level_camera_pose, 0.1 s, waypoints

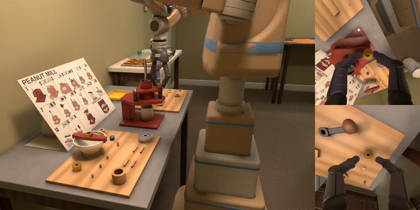R -9 412 1380, -1 100 0, -12 0 99, 39, tips 0 -28 146, 0 28 147. L 5 292 984, 0 100 0, 69 0 -72, 20, tips 0 19 145, 0 -18 146. Base. Camera 478, -1 37 93, 100 2 0
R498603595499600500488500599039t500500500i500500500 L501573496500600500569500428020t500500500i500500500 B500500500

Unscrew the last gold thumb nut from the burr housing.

R498603595499600500488500599040i500501500 L501573496500600500569500427006t500497499i500505499
